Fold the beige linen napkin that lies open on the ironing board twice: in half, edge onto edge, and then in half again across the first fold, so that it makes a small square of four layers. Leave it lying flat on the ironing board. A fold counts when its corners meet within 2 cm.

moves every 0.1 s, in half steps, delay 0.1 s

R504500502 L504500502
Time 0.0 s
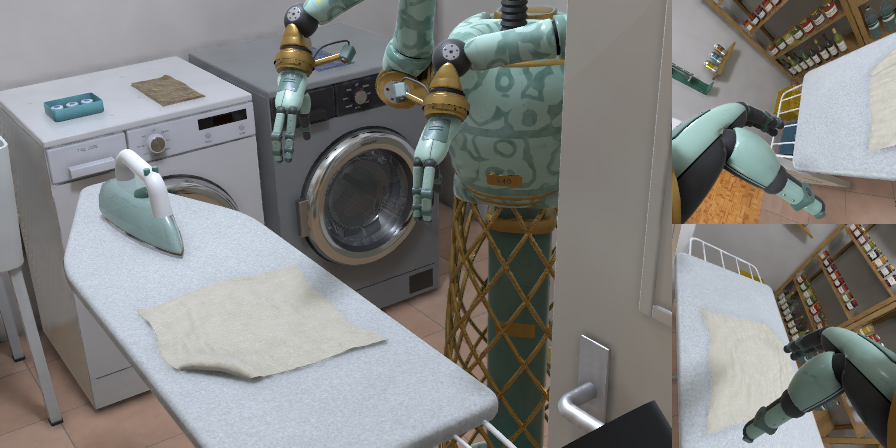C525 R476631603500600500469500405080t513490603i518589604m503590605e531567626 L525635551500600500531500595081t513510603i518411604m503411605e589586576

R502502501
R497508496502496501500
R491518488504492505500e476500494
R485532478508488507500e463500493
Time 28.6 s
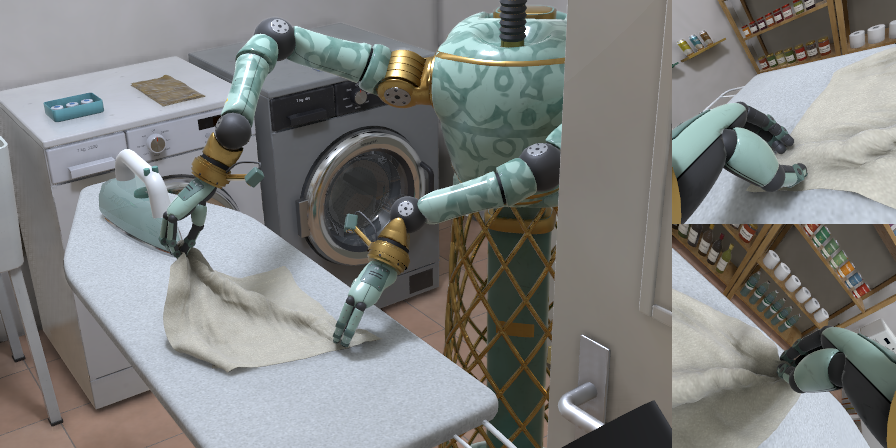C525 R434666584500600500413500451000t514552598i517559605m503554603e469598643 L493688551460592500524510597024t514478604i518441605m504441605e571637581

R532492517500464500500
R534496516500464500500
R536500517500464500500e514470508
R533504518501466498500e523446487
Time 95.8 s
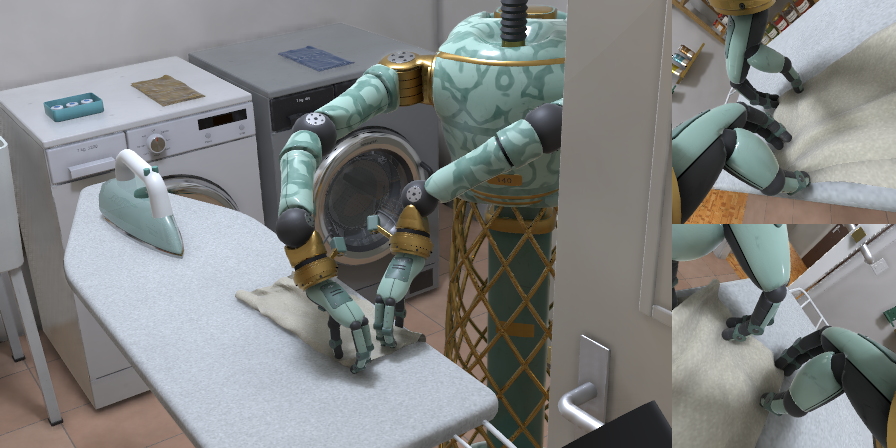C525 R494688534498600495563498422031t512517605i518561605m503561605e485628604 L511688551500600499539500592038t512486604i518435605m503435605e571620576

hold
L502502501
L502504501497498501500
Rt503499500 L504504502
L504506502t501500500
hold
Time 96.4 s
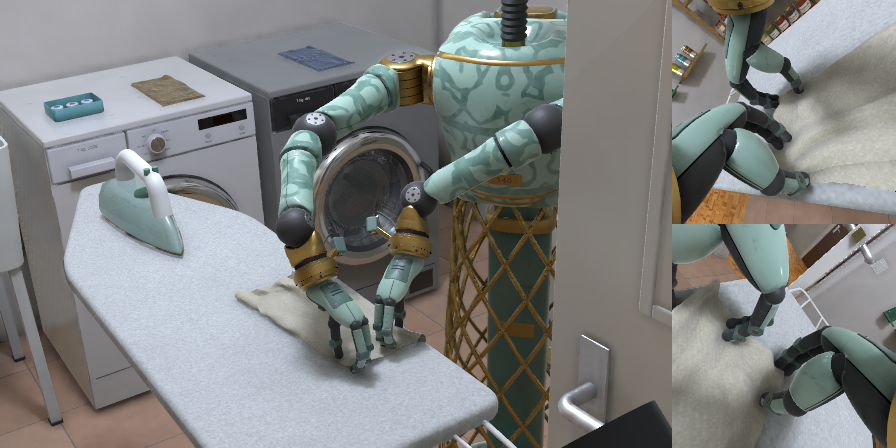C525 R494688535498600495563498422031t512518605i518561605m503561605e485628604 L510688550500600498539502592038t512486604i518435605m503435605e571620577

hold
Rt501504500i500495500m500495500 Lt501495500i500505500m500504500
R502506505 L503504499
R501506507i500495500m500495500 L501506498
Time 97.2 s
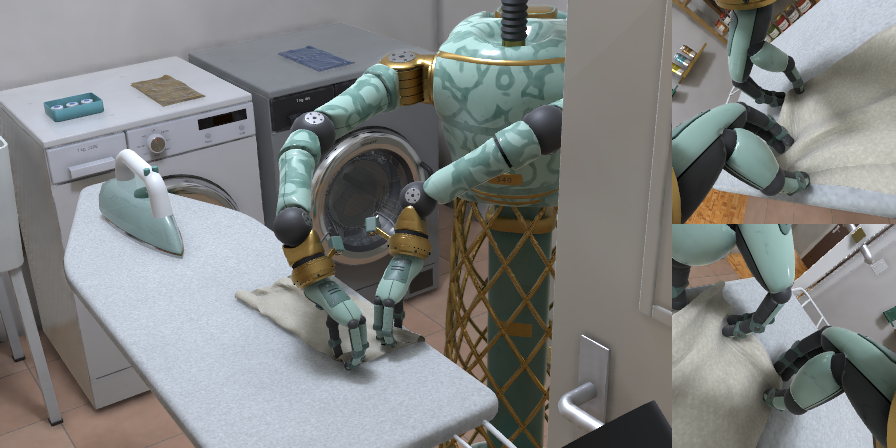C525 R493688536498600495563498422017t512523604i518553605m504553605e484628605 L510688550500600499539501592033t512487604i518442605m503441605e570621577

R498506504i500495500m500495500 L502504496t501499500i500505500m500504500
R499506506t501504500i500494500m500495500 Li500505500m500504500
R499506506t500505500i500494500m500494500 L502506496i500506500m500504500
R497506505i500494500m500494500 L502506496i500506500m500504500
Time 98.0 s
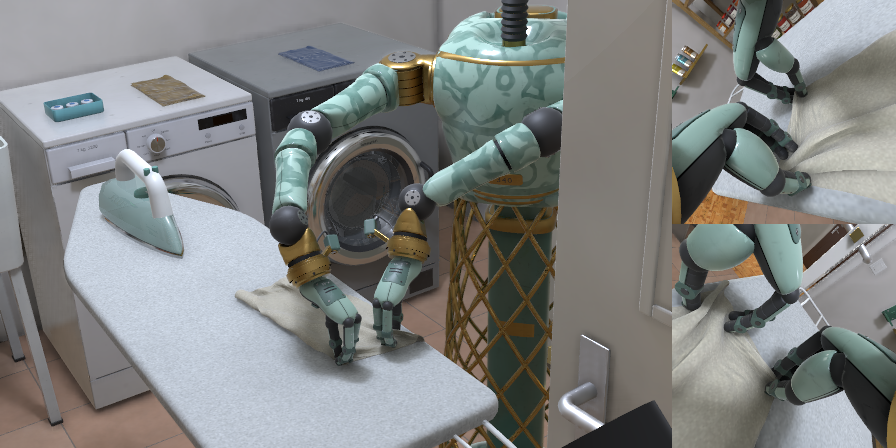C525 R492688537498600495563497422001t513531605i519546607m503542607e483628606 L509688548499600498538502592024t513487604i518452606m503450605e570622578

Rt502525489i497479490m501490494 L504504502m500505500
Rt504534481i496472485m502487491 Lm500505500
Rt504533482 Lt500490499i499504499m500502499
Rm502488493 Lt502478496i499512496m500505497
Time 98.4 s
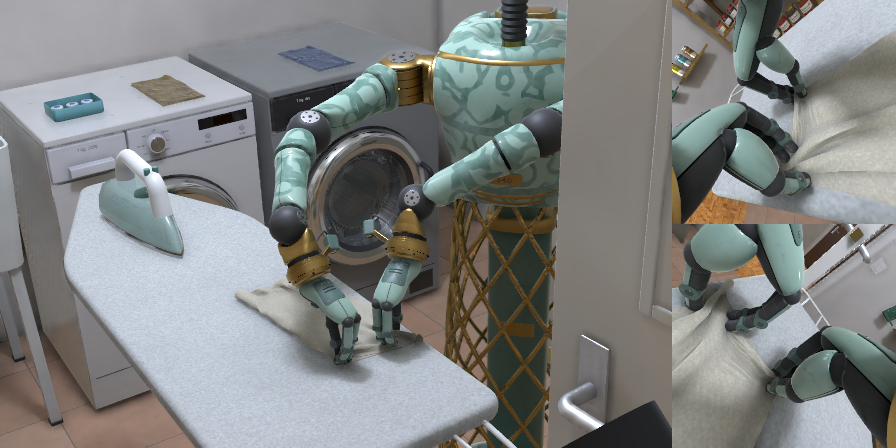C525 R491688537498600495563497422000t513532605i518545606m503540606e482628606 L509688548500600498539502592021t513487604i518452605m503454606e570622578

Lt503467490i498519492m501509495
Ri496474486 Lt503470489i498518491m501510495
L504502502t502477490i498516492m500509496
Lt502477490i498517492m500508497
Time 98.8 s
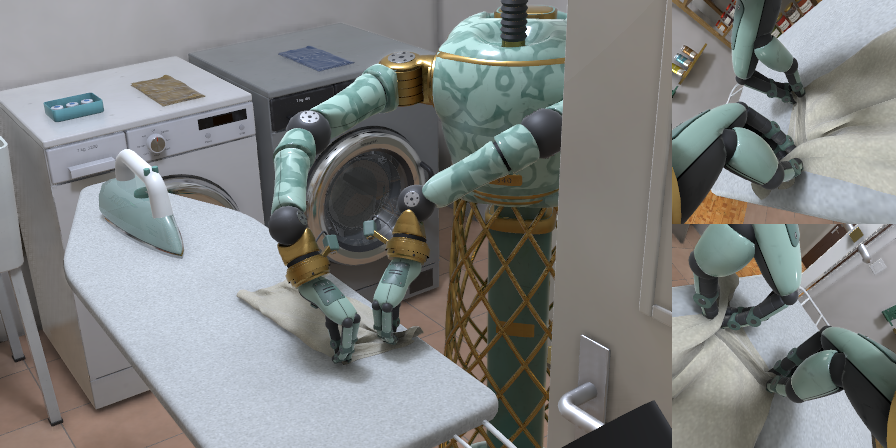C525 R491688537498600495563497422000t514533605i519544606m503537604e482628606 L509688548500600498538502592000t514472603i518460603m505460603e570622578

R503498504 L504492502t503476489i497518492m500508497
R503484504 L505480503t503474488i498519490m502508497e507498492
R503466504 L505466503t503472487i497520489m502508497
R506452506 L507454504i497520488m501509496
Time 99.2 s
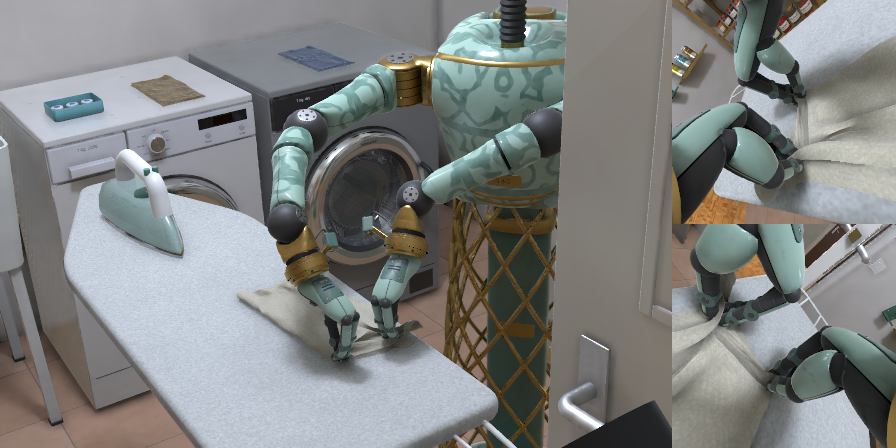C525 R491686536498600495563497422000t513533605i519544606m503537604e482627607 L509686547500600499538501592000t513473603i517461604m503463603e571622577

R507460508 L508462507t503471487i497521488
Lt503470486m501509495
Lm501509495
Lt503469486
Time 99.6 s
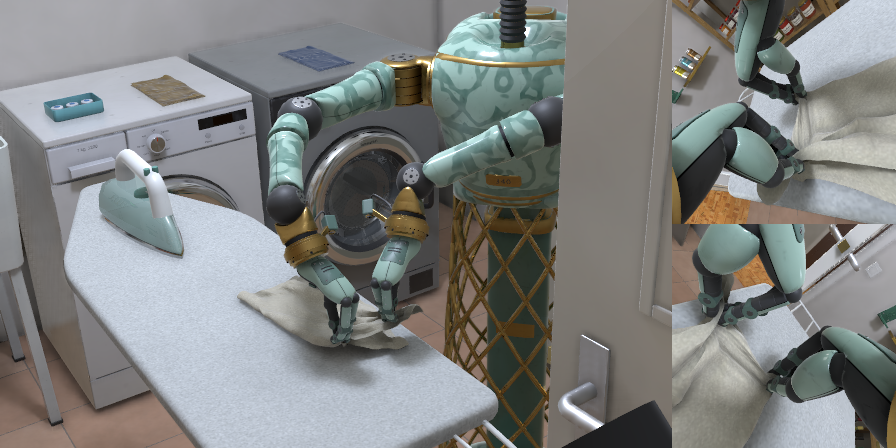C525 R491680537498600495563497422000t513533605i519544606m503537604e480622608 L509679548500600498538502592000t514473604i518461604m504464604e572617576

hold
Lt503469485
Lt503468485
hold
Lt503469486
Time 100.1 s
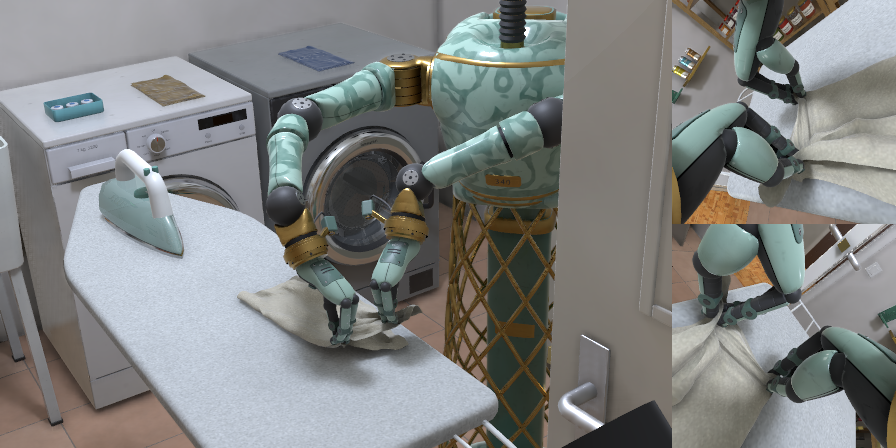C525 R491680537498600495563497422000t513533605i519544606m503537604e480622608 L509680548500600498538502592000t514473604i518461604m503464604e572617576

R503506504 L506510506499506502500t502476490i498513493m501502497
R503516504497500501500 L506524510498510504500t500495498i500492501m500484502
R503520504 L504528509496510503500t499514501i500476501m500471503
R501518503 L503522504494510503500t499520500i500474500m499472501
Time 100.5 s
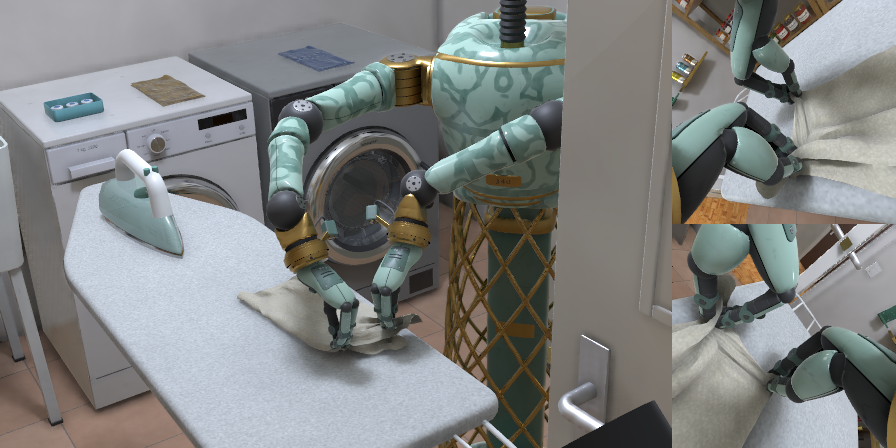C525 R491682537498600494563496422000t513533605i519544606m503537604e480623608 L509683549498600497543503590000t514470603i518457605m504456605e573618575

R503510504 L503514499491510504500t499520501m500483499
R504504505 L503508499493510505500t500510500i500489499m500492498
R504502505 L502502501493510505500t500503500i500496500
R504500505 L500500500493510505500
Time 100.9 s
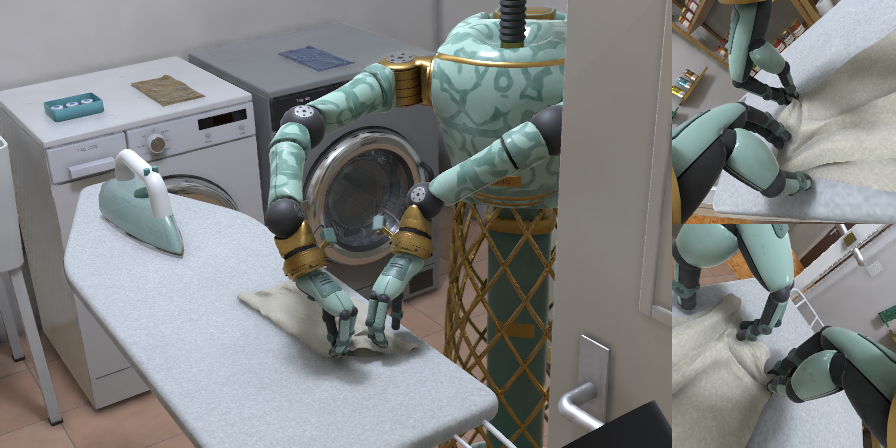C525 R490685536498600494563496422000t513533604i519543606m503537604e481625608 L508686548495600492549509586044t513489604i518433605m504433605e573620574

L500500500493510505500
L502500501493510505500
L501498498493510505500
L501498498494510503500
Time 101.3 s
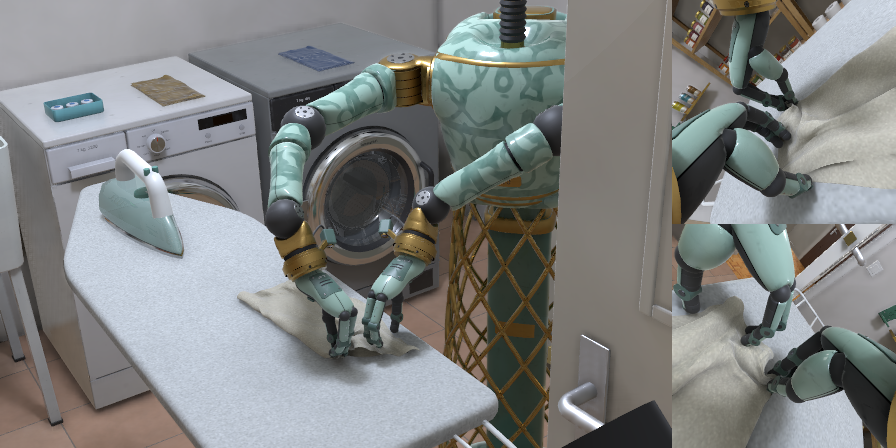C525 R490685536498600494563496422000t513533604i519543606m503537604e481625607 L507686547490599487556516582045t513489604i518432605m504432605e574620573

L500498500496510503500
L500498500499510502500
L500498500500510500500
L500498500500510500500
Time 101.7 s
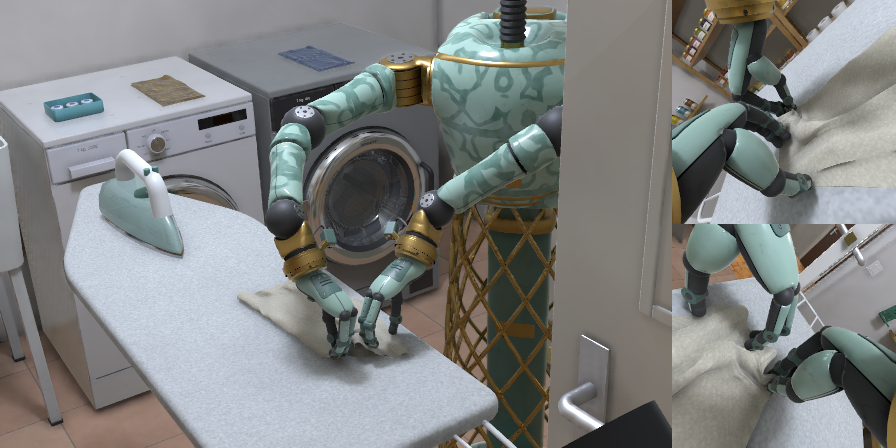C525 R490685536498600494563496422000t513533604i519543606m503537604e481625607 L506686546488598485561519577045t513489604i518432605m504432605e575620573

L500498500500508500500
hold
hold
hold
R504498505497500501500 L510500499504504497500
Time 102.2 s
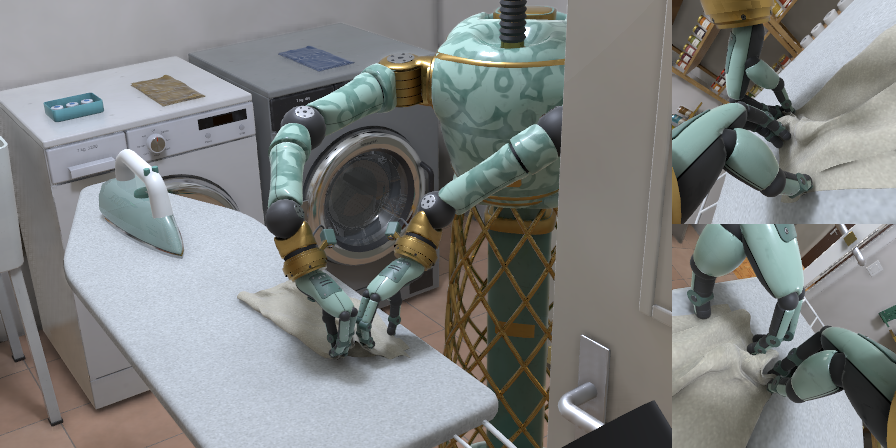C525 R490685536498600494563496422000t513533604i519543606m503537604e481625607 L505686546488598486565519574045t513489604i518432605m504432605e576620572

R503498504496500500500 L511500492507510495500
R501498503496500500500 L512500486509512491500
R501498503496500503500 L510504485510512490500
R500498504 L509506491508512493500
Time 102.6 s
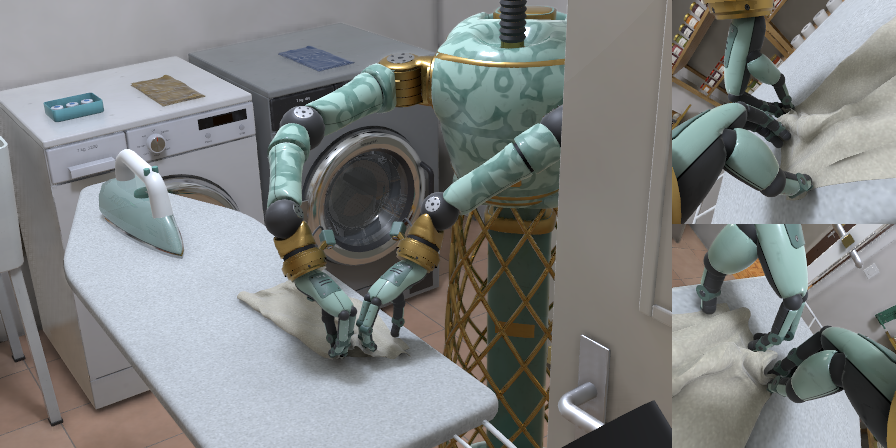C525 R490685536498600491563494423000t513533604i519543606m503537604e480626608 L507686544491599491570512571045t513489604i518432605m504432605e577619572

R502498505497500501500 L507506499505510496500
L505502503502506496500
hold
R504498505 L506500506
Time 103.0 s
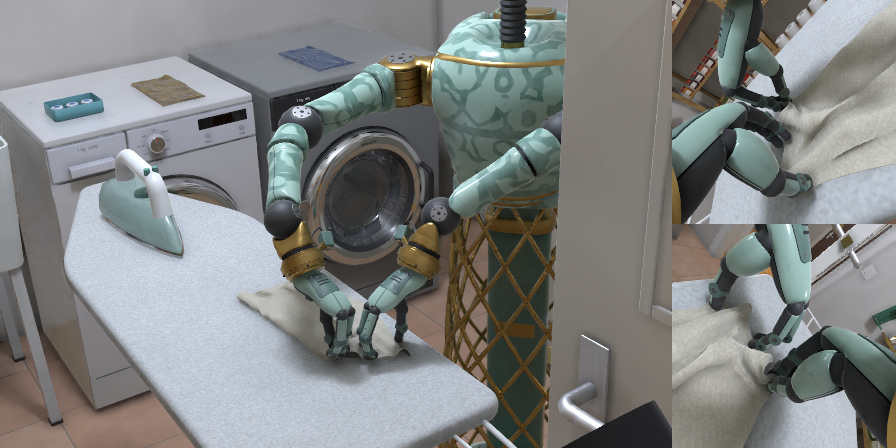C525 R490685536498599490563494423000t513533604i519543606m503537604e480626609 L507687542495600496575506566045t513489604i518432605m504432605e577621572

hold
hold
hold
L508498507
hold
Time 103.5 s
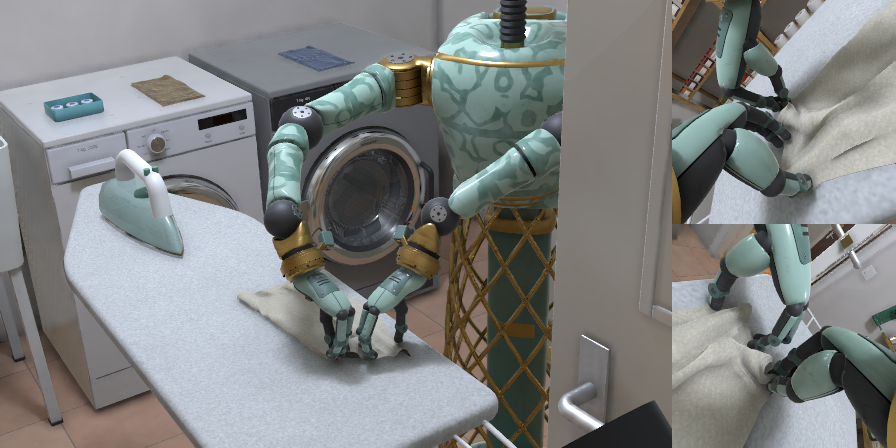C525 R489685536498599490563494423000t513533604i519543606m503537604e480626609 L507687542495600497575506566045t513489604i518432605m504432605e576621572

hold
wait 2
L506500506
L506502506
L507504504
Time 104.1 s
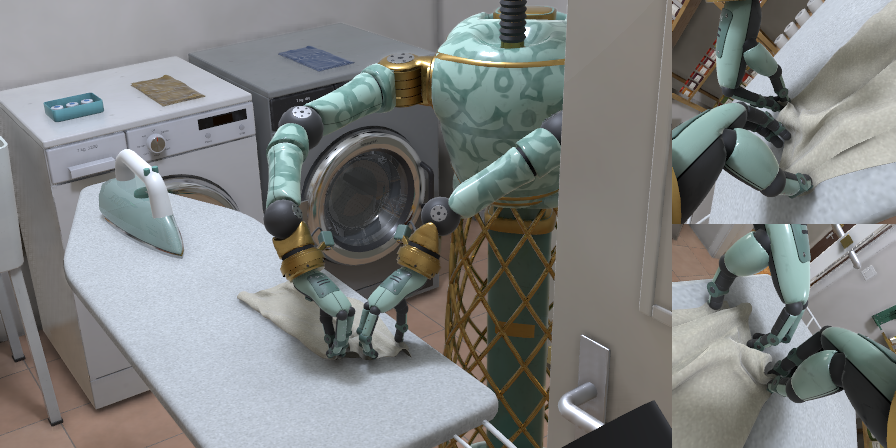C525 R489685536498599490563494423000t513533604i519543606m503537604e480626609 L507687542495600496575506566045t513489604i518432605m504432605e577621572

L510502508
L517502511
L520502513
L522502514
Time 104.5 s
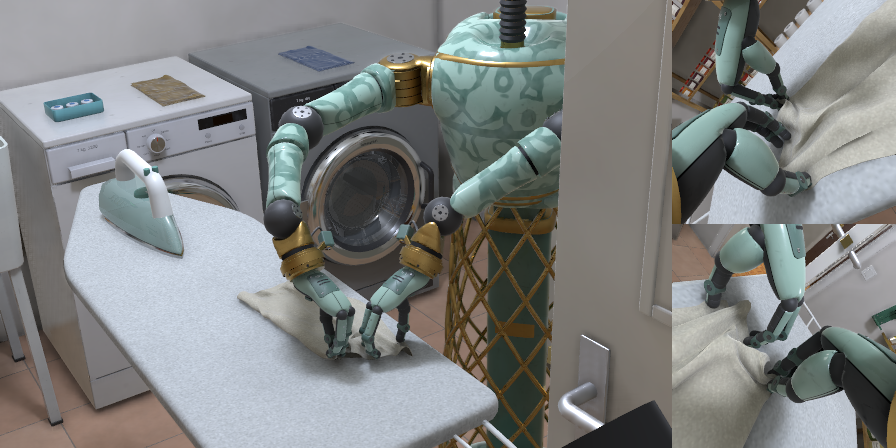C525 R489685536498599490563493423000t513533604i519543606m503537604e480626609 L508688543495600496575506566042t513487604i518432605m504432605e577620571

L521504516
L523504517t499503500
L520504513t499506501
Lt499507501
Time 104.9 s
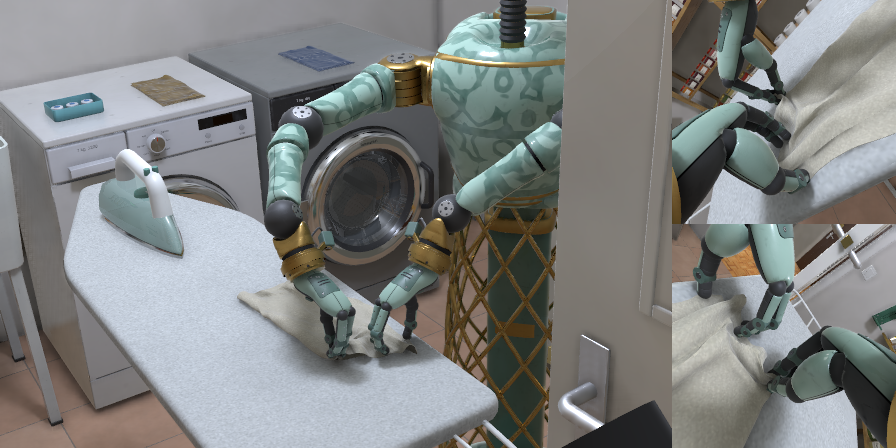C525 R490685536498599490563494423000t513533604i519543606m503537604e480626609 L512688546495600496575506566039t513484604i518432605m504432605e580618570

Lt499508501
Lt499508500
hold
L505504503t500497500i500505500m500505500
L504504502502500496500
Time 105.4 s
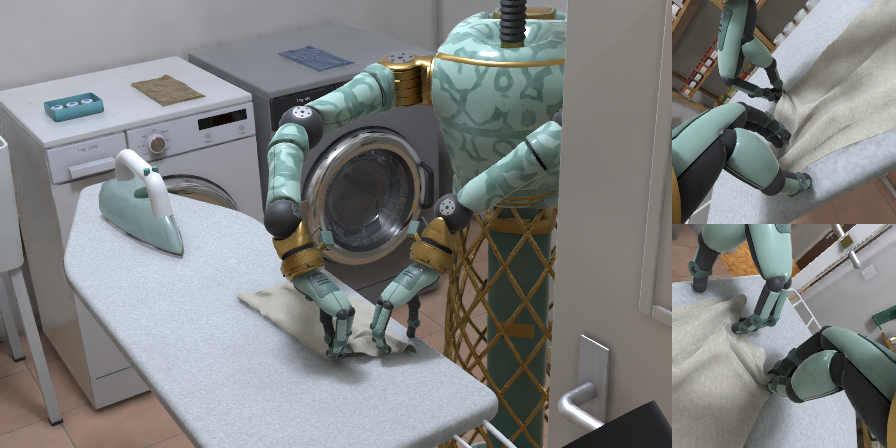C525 R489685536498599490563493423000t513534604i519543606m503537604e480626609 L512688546495600497575506566044t513489605i518432605m504432605e580617569

L502504501503500495500i500505500m500505500
L501504498t500495500i500505500m500505500
L499504497t500495500i500506500m500505500
L499504497i500506500m500505500
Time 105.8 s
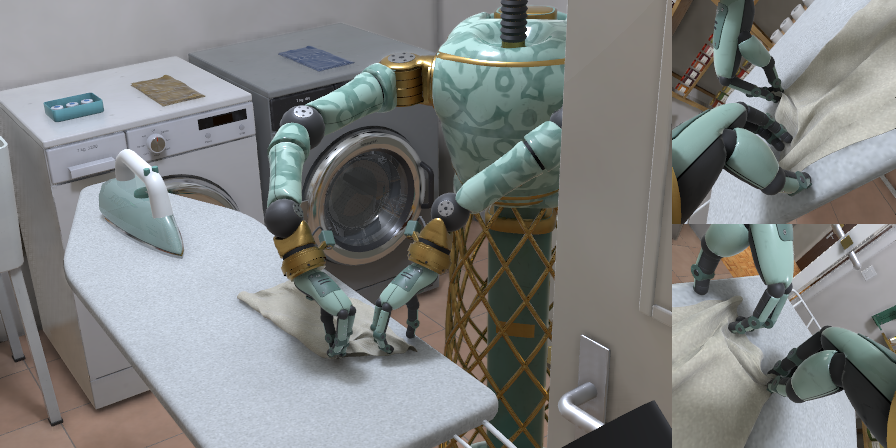C525 R490685536497599490563494423000t513533604i519543606m503537604e480626608 L512688546498600498575503566037t513487605i518438606m504438605e579618570

L499504497t500494500i500506500m500505500
L499504497i500506500m500505500
L499504497t500494500i500506500m500505500
L498504499t500493499i500507499m500505500
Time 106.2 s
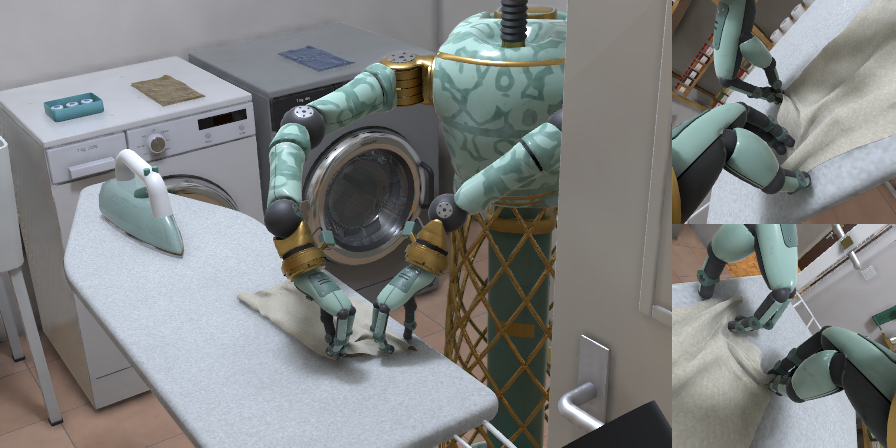C525 R490685536498599490563494423000t512535604i519543606m504534603e480626608 L511688545498600498575503566029t512486605i518444606m504444605e578619571

L500504500t500492499i500507499m500505500
L501504498t501492499i500506499m500505500
L501504498i500505500m500505500
L500504500t500494500i500504500m500505500
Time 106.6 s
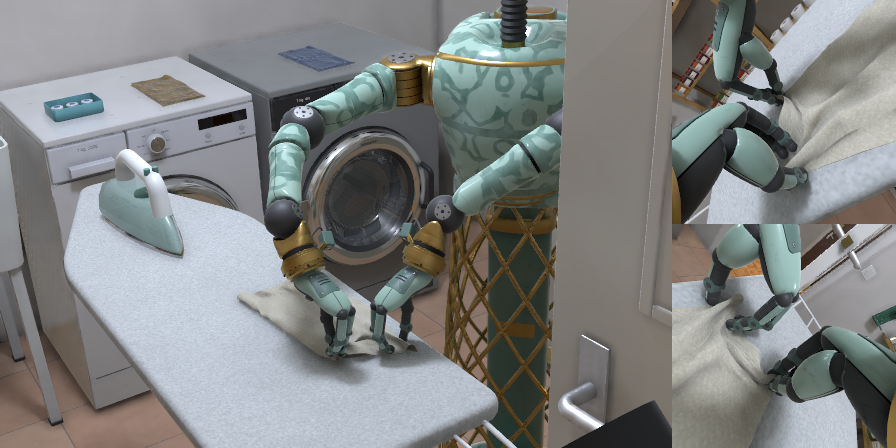C525 R490685536498599490563494423000t512535604i519543606m504534603e480626608 L510688544498600498575503566018t512481604i518451605m504450605e578620571

L500504500i500504500m500505500
L501504498t500494500i500505500m500505500
L501504498t500493500m500505500
Lt500493500i500505499m500505500
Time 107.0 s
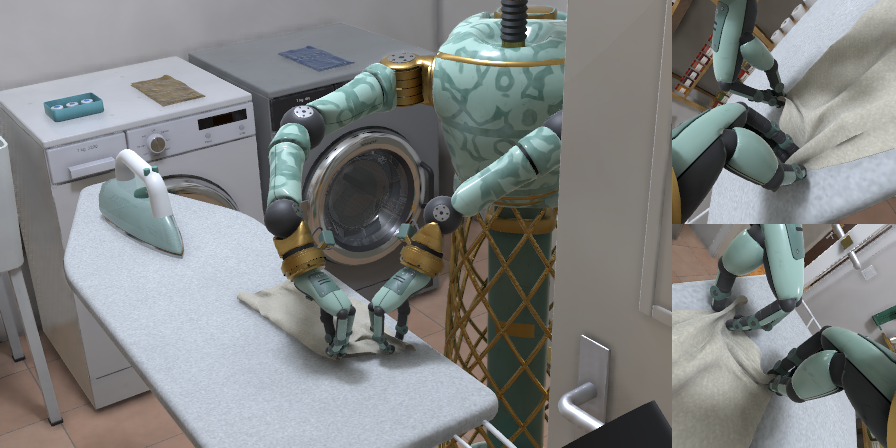C525 R490685536497599490563494423000t512535604i519543606m504534603e480626608 L509688543498600498575503566009t513478605i518456605m504455605e577621572

L502506501t500493500i500504499m500505500
Lt500492500m500504500
L504506502t500490499
Lt501489499
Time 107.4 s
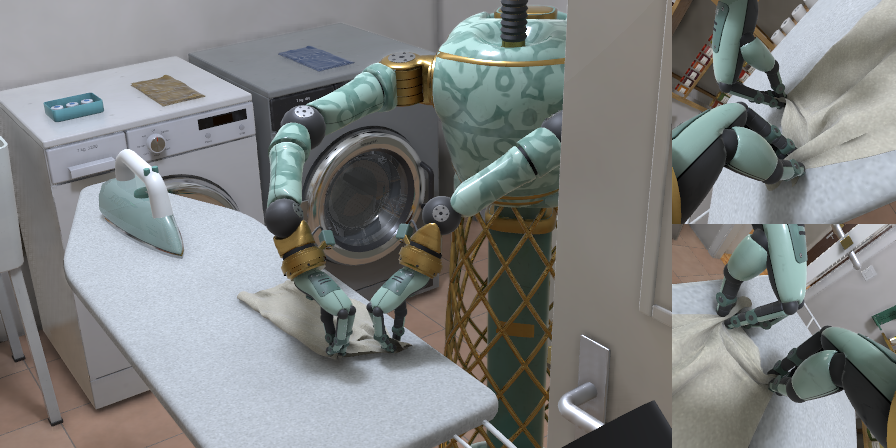C525 R490685536497599490563494423000t512535604i519543606m504534603e480626608 L509688543498600498575503566001t512474606i518461605m504460606e576622572

Lt501488498
L504506500t502482494i498508496m500505497
Lt503470487i497516492m501509494
Lt505462480i496522487m501513492
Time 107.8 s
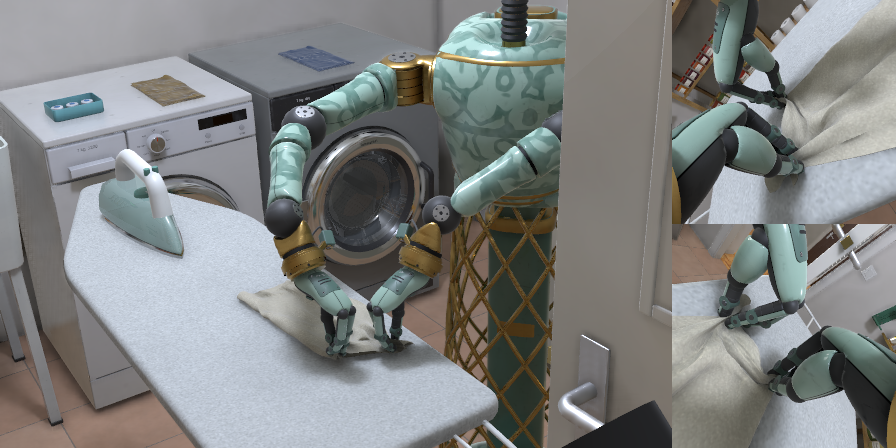C525 R490685536497599490563494423000t512535604i519543606m504534603e480626608 L509688543498600498575503566000t512471606i518460605m503460606e576622572

hold
L504504502m502511493
hold
R504494502 L505498503497500501500
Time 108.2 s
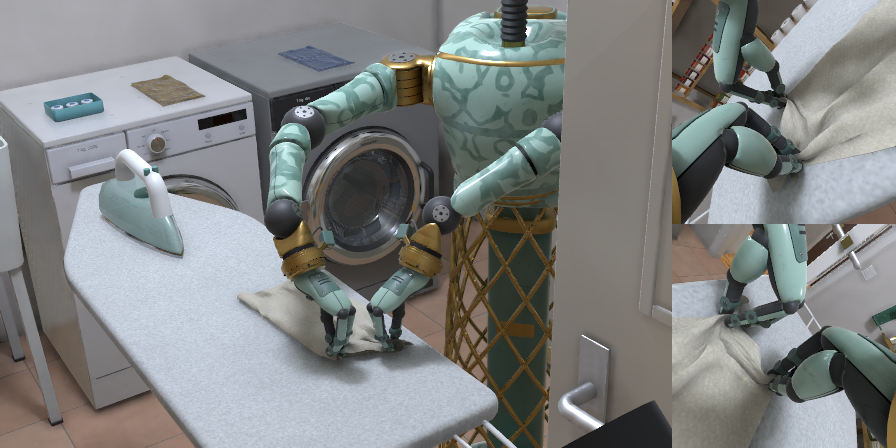C525 R490685536497599490563494423000t512535604i519543606m504534603e480626608 L509688543498600498575503566000t512471606i518461604m504461606e576622572

R506486501 L504486505496500503500
R506474501 L506468506494500506500
R507460504 L510450508492500510500
R508462507 L511454508492500510500
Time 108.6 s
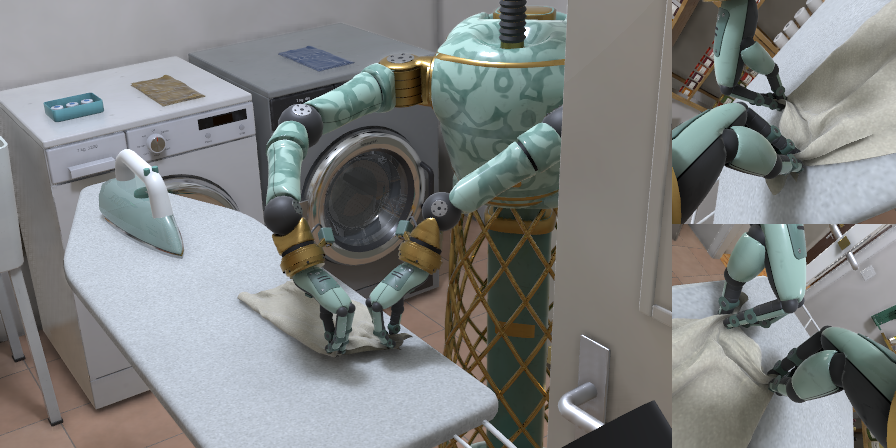C525 R490682535498599490563494423000t512535604i519543606m504534603e480624609 L508685543496600496575506566000t512470606i518461604m503461606e578618571

L510476508
hold
hold
hold
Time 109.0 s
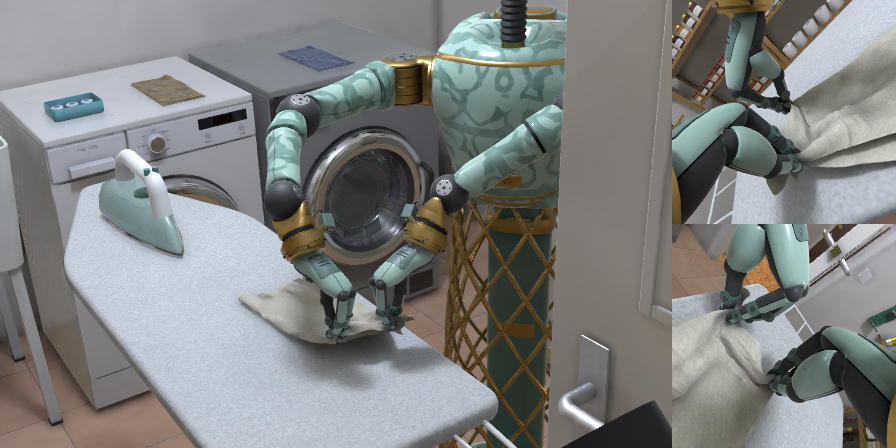C525 R490677535497599490563494423000t512535604i519543606m504534603e479621609 L509678543492599493575511565000t512470606i518461604m503461606e580612570

hold
hold
L504500505
hold
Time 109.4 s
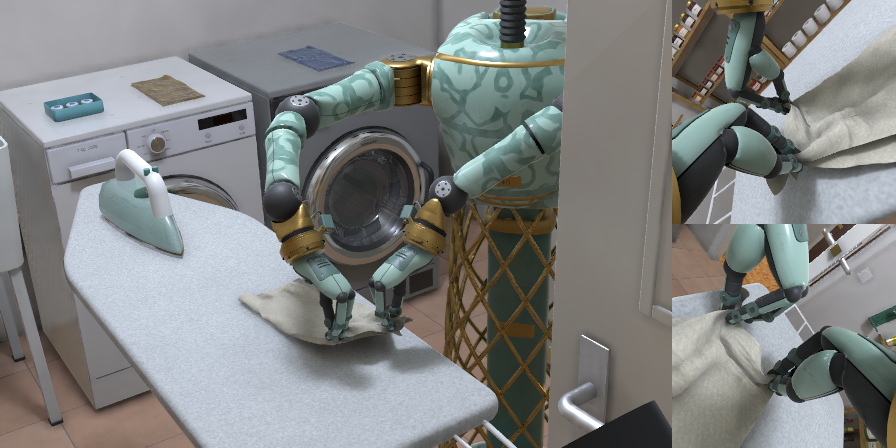C525 R490678535498599490563494423000t512535604i519543606m504534603e479621609 L509679543492599493575511565000t512470606i518461604m503461606e580612570

R504498505
hold
hold
R506474506499500502500 L509472505495500504500
R508448507 L512444507491500509500
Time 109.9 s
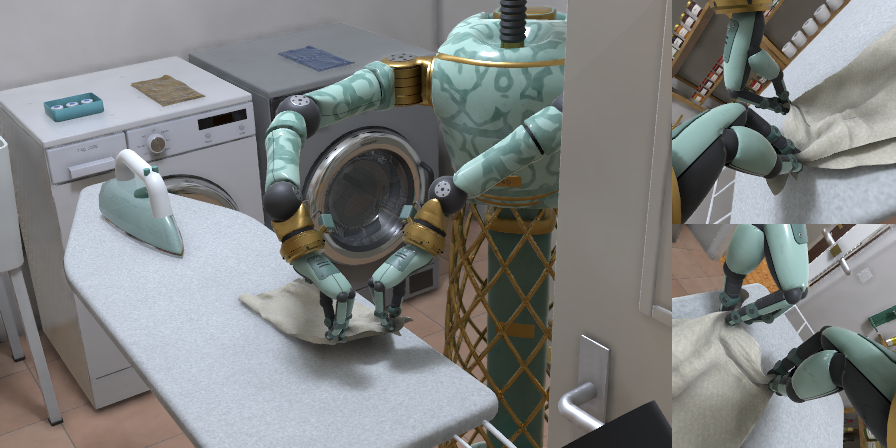C525 R490677535497599490563494423000t512535604i519543606m504534603e479621609 L509678543492599492575511565000t512470606i518461604m503461606e580613570

R512432507496500503500 L514426508489500512500
R512426507495500502500 L514420508491500513500
R513424505492500502500 L516420504491500513500
R515426501488500505500e497476510 L516420500490500510500e532466499
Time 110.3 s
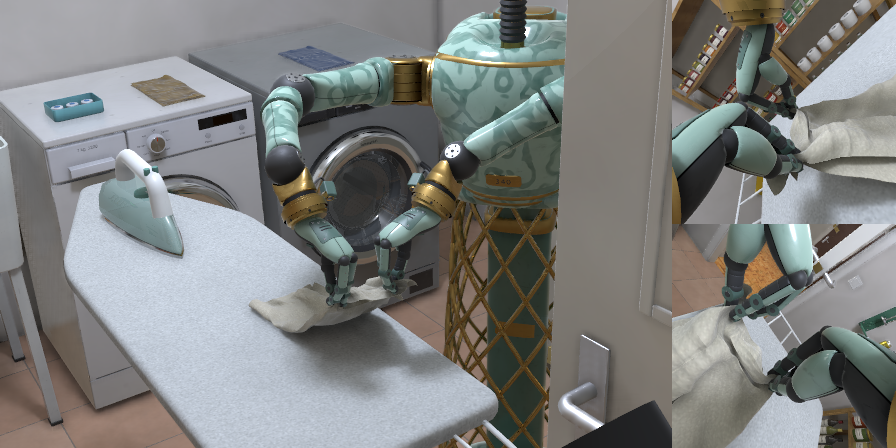C525 R491662536496599486563492423000t512535604i519543606m504534603e477613612 L510661544483597485573523564000t512470606i518461604m503461606e585602569

R514426499484500505500 L518420496490500510500e531468501
R516424495484500505500 L519422494492500511500
R521424491484500505500 L519422490492500511500
R523426487484500505500 L521422486492500510500
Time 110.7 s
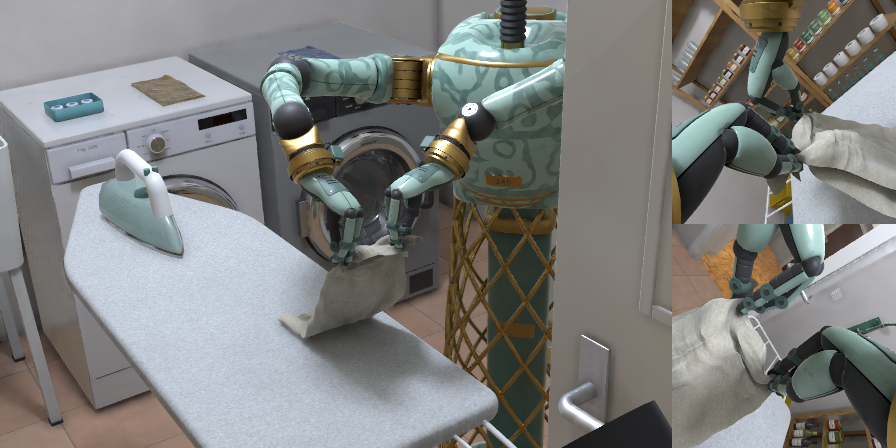C525 R494645534492597475564486424000t512535604i519543606m504534603e476606615 L513643542475594478571534562000t512470606i518461604m503461606e593593570

R523426483484500505500 L523422483492500510500
R526428478484500505500 L523424478492500510500
R525432475484500505500 L522428476493500508500
R523438474484500505500 L521432475494500506500
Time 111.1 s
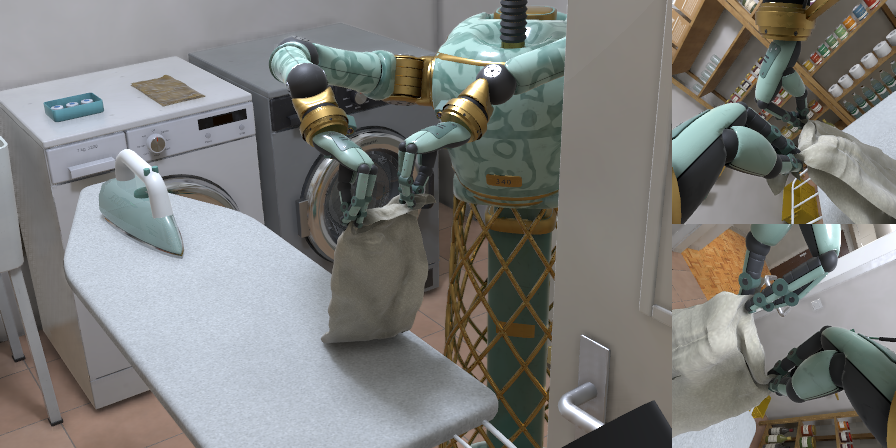C525 R499629529489593464564479426000t512535604i519543606m504534603e479599615 L517626537468591473568542560000t512470606i518461604m503461606e601585573

R521448478485500503500 L518442480494500506500
R518460485489500503500 L515456485494500506500
R510478494495500502500 L510476494
R506494501
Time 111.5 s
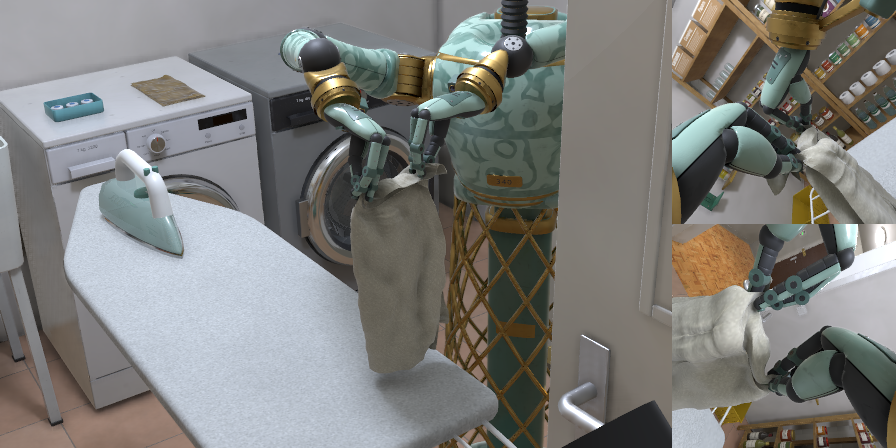C525 R502618523487589456565474428000t512535604i519543606m504534603e484595612 L520614532465588469567547558000t512470606i518461604m503461606e605582575

hold
R503500504
L504502502
hold
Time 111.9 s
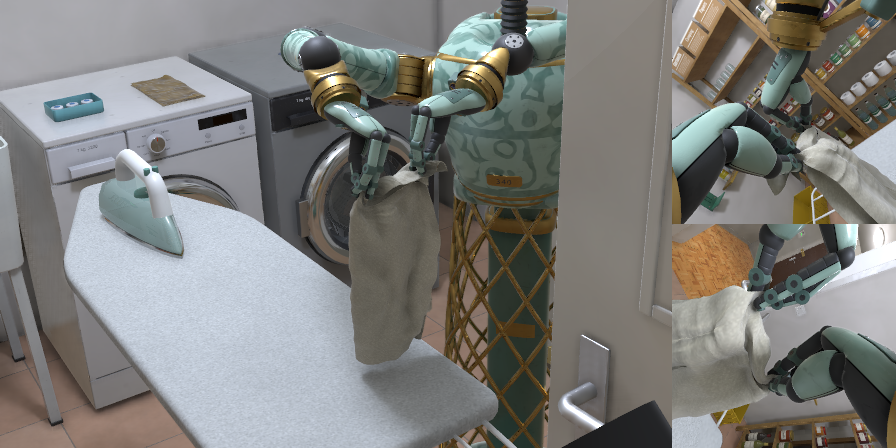C525 R502618523487588455565474429000t512535604i519543606m504534603e484595612 L520614532465588469567547558000t512470606i518461604m503461606e605582575

hold
hold
R504502505
R503502504
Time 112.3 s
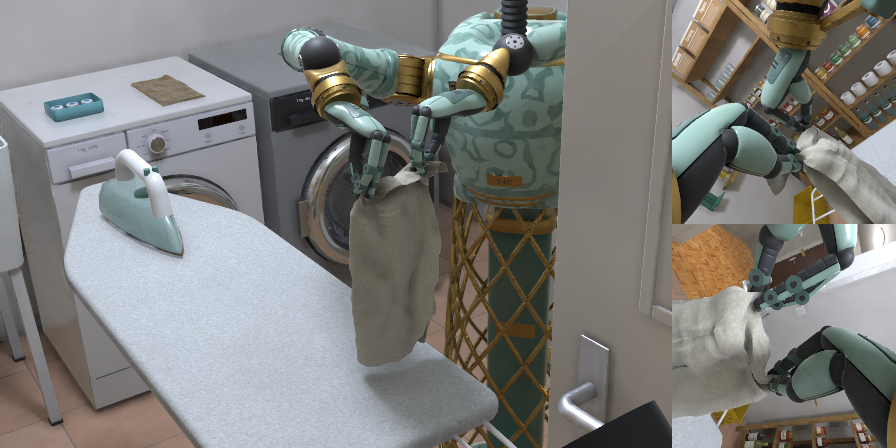C525 R502618523487589455565474429000t512535604i519543606m504534603e484595611 L520614532465588469567547558000t512470606i518461604m503461606e605582575

hold
hold
hold
hold
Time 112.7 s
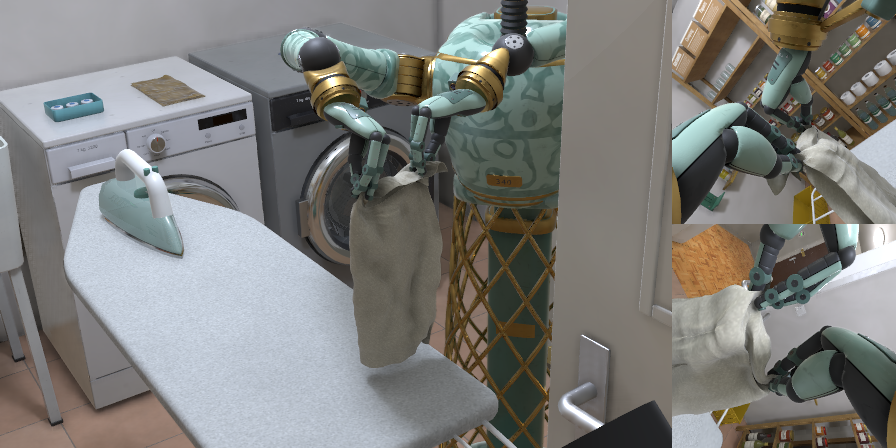C525 R502618523487589455565474429000t512535604i519543606m504534603e484595611 L520614532465588469567547558000t512470606i518461604m503461606e605582575

hold
hold
hold
hold
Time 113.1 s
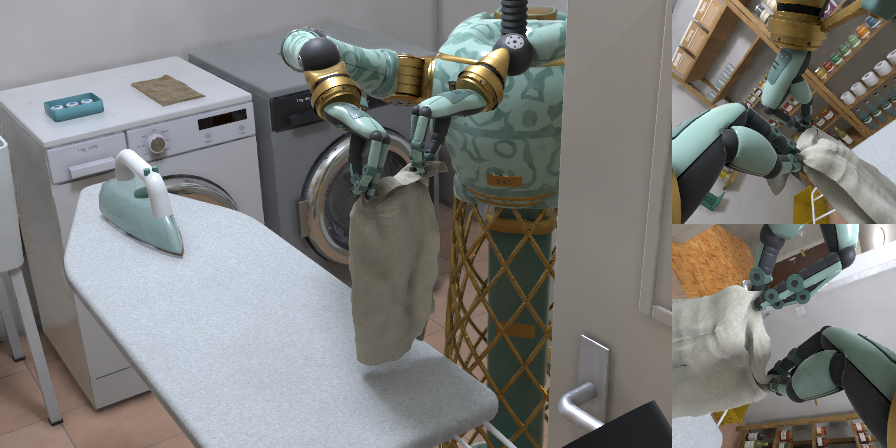C525 R502618523487589455565474429000t512535604i519543606m504534603e484595611 L520614532465588469567547558000t512470606i518461604m503461606e605582575

hold
hold
hold
hold
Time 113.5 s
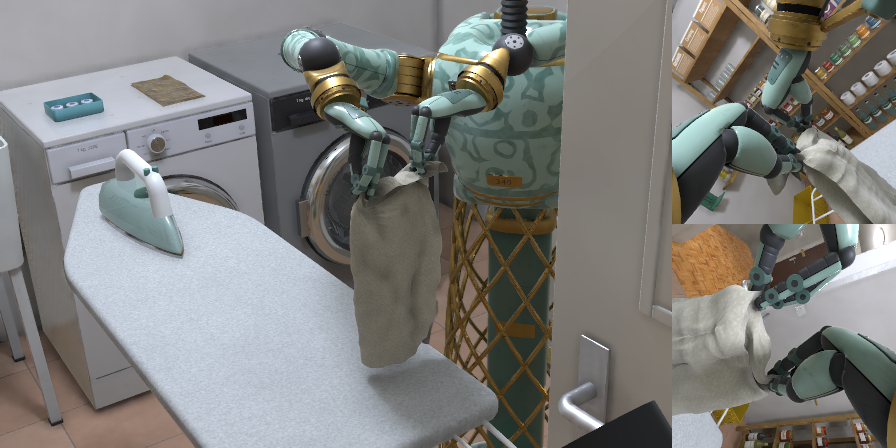C525 R502618523487589455565474429000t512535604i519543606m504534603e484595611 L520614532465588469567547558000t512470606i518461604m503461606e605582575

hold
hold
hold
hold
